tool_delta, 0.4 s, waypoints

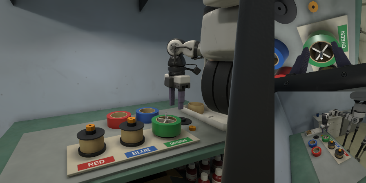R 151 201 677, -1 100 0, 38 0 -93, 50. Base. Camera 1140, -1 21 98, 100 4 0

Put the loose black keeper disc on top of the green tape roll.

R606399577501501500500 B500500500
